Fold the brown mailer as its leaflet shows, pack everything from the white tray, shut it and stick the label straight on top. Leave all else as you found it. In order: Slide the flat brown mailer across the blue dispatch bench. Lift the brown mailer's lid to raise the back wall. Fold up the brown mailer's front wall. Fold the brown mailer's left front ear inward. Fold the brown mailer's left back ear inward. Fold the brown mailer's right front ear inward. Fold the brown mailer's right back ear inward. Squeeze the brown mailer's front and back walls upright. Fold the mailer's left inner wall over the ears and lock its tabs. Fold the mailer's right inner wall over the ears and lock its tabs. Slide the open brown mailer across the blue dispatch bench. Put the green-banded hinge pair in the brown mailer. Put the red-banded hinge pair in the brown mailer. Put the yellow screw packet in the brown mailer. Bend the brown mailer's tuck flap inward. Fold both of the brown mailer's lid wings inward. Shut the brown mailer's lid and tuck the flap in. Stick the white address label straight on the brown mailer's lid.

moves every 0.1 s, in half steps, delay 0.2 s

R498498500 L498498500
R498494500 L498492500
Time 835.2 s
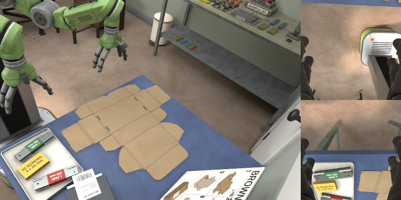C545 R416654382500600500568500574126t518426647i518574647m482574647r482426647e346619397 L480654451500600500432500426126t518574647i518426647m482426647r482574647e410618469

R498480500e500482500 L498478500e500482500
R498464502e500466500 L498464502e500466500
R498454502e500456500 L498456502e500458500
R496460501e500462500 L496462501e500462500
R496476499e500476500 L496476499e500476500
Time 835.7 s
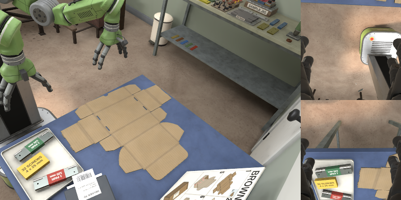C545 R416649382500600500568500574126t518426647i518574647m482574647r482426647e346615397 L480649451500600500432500426126t518574647i518426647m482426647r482574647e410614469

hold
hold
hold
hold
hold
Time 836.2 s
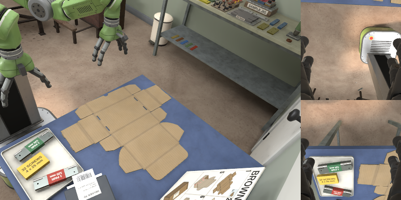C545 R416645382500600500568500574126t518426647i518574647m482574647r482426647e346610397 L480645450500600500432500426126t518574647i518426647m482426647r482574647e410609469

B500503500
B499510500
L500498502 B499521499
B498532498
B497541498
B497549498
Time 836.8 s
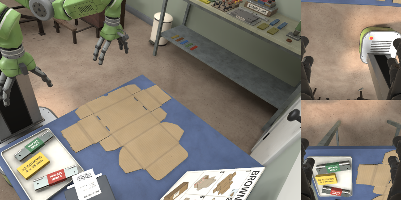C545 R418645384500600500568500574126t518426647i518574647m482574647r482426647e348610400 L481644452500600500432500426126t518574647i518426647m482426647r482574647e412609472

B497556497
B496560497
R500500500 B496562497
B496562497
B496561497
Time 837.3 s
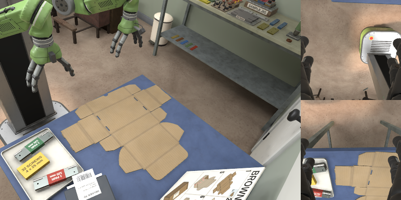C545 R434645404500600500568500573126t518426647i518574647m482574647r482426647e364610420 L498645472500600500432500427126t518574647i518426647m482426647r482574647e429609491

B496558497
B497553498
B498545498
B498536498
B498527498
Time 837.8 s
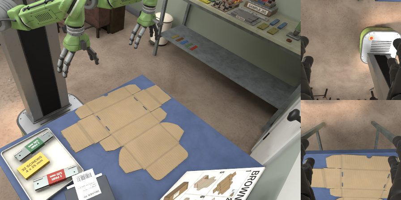C545 R453645427500600500569500572126t518426647i518574647m482574647r482426647e383610443 L518645494500600500431500428126t518574647i518426647m482426647r482574647e448609514

B499517499
hold
hold
hold
hold
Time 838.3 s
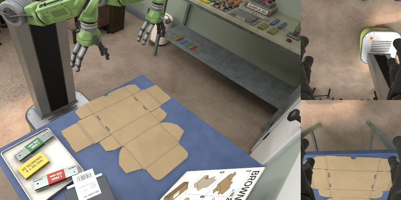C545 R461645436500600500570500572126t518426647i518574647m482574647r482426647e390610452 L526645503500600500431500428126t518574647i518426647m482426647r482574647e456609523

hold
hold
hold
hold
hold
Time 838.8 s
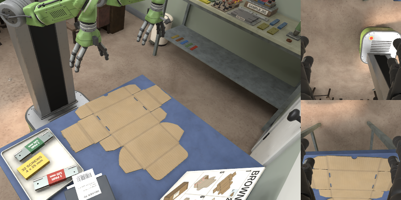C545 R460645436500600500569500572126t518426647i518574647m482574647r482426647e390610452 L525645502500600500431500428126t518574647i518426647m482426647r482574647e456609523

hold
Lt500503499i500497499m500497499r500503499
Lt500511494i500489495m500489495r500511495
Lt500520487i500480488m500480488r500520488
Lt500522483i500477484m500477484r500523484
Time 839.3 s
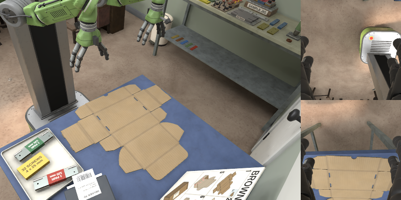C545 R460645436500600500569500572126t518426647i518574647m482574647r482426647e390610452 L526645502500600500431500428126t518575646i518425646m482425646r482575646e456609523

Lt500516487i500482487m500482487r500518487
hold
hold
hold
hold
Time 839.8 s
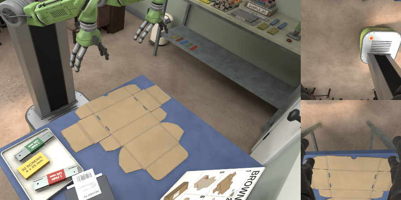C545 R460645436500600500569500572126t518426647i518574647m482574647r482426647e390610452 L526645503500600500431500428126t518601628i518399630m482399630r482601630e456609523

Rt500497499i500503499m500503499r500497499
Rt500489494i500511494m500511494r500489494
Rt500480487i500521488m500521488r500479488
Rt500478483i500524484m500524484r500476484
Rt500484487i500518487m500518487r500482487
Ri500510492m500510492r500490492
hold
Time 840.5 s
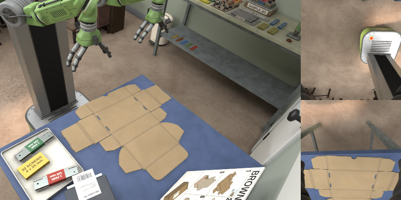C545 R460645436500600500569500572126t518407635i518592636m482592636r482408636e390610452 L526645503500600500431500428126t518601628i518398629m482398629r482602629e456609523

Rt500499499
hold
R498500500
R497502494496498499500
R496504483492496501500
R494508471488494502500
R493510457483490504500
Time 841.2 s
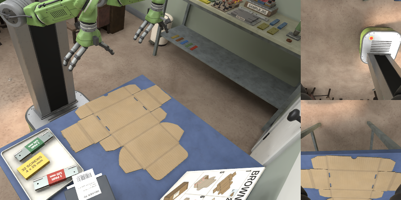C545 R460645435500600499569501572126t518399627i518602629m482602629r482398629e390610452 L526645503500600500431500428126t518601628i518398629m482398629r482602629e456609523

R491512446477488505500
R490512436473484509500
R488510424468482510500
R487506414464478514500
R486502405458476517500
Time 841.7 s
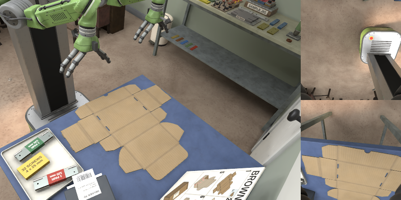C545 R459648423496598483562516577126t518399627i518602629m482602629r482398629e391612452 L526645503500600500431500428126t518601628i518398629m482398629r482602629e456609523

R485496399455472520500
R485488393453470524500
R488476390448466530500
R488468390445464535500
R494456392444462541500
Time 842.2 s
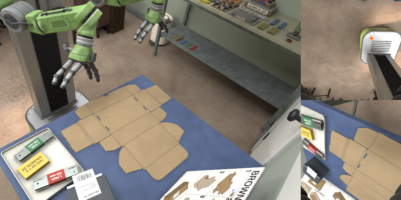C545 R456648398489585449539551577126t518399627i518602629m482602629r482398629e391615451 L526645503500600500431500428126t518601628i518398629m482398629r482602629e456609523

R501446399444460547500e501526496
R508436406441458555500e501528496
R519430418438458561500e498528498
R529424431437458569500e499528496 Le502500500
R541420445436460578500e499528496
